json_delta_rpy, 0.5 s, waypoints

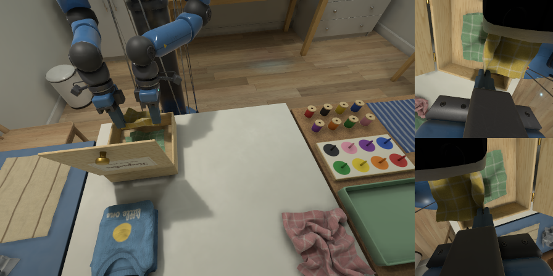R 421 -113 115, 24 5 -97, 97 -1 24, 3. L 422 9 116, 23 -5 -97, -97 1 -23, 3. Base. Camera 882 146 609, -58 4 -81, 13 99 -4

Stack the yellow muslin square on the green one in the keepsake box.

{"right": {"position": {"x": 61.3, "y": -0.3, "z": -44.9}, "rotation": {"roll": 0.1, "pitch": 4.4, "yaw": 0.0}, "grip": 0.05}, "left": {"position": {"x": 61.3, "y": -0.1, "z": -45.8}, "rotation": {"roll": 0.2, "pitch": 4.0, "yaw": -0.1}}, "base": {"forward": -0.1, "left": -0.1, "turn_left": 0.0}}
